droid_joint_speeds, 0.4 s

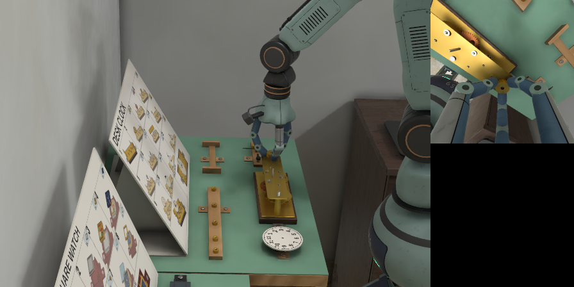R joints 22 -2 132 6 39 53, 281 -117 880, 0 0 -100, 18 -98 0, 19, tips 0 -17 146, 16 9 146, -15 9 147. Torso joints 166. Base. Camera 469 1387 1687, -3 -89 -46, -100 1 4

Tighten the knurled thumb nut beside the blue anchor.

[0.01, 0.00, 0.00, 0.02, 0.00, 2.21, 0.97, 0.000, 0.000, 0.000, 0.000, 0.000, 0.000, 0.000, 0.000, 0.000, 0.000, 0.000, 0.000, 0.000]
